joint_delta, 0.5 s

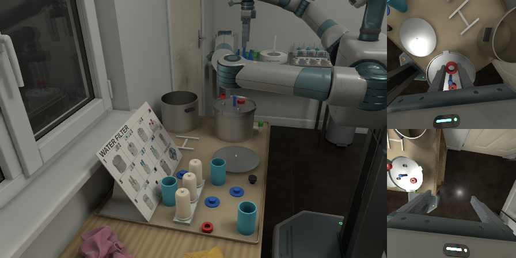R joints 130 66 -108 98 -71 106 -147, 525 -471 404, 0 0 -100, 0 -100 0, 128. L joints 92 -1 -84 80 -89 97 -39, 580 -131 233, -1 1 -100, 86 -51 -1, 36. Torso joints 703. Base. Camera 362 1202 790, 24 -84 -48, -97 -25 -3

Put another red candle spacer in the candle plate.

R500499500500501500501500 L477434477411470468475492 B500500500
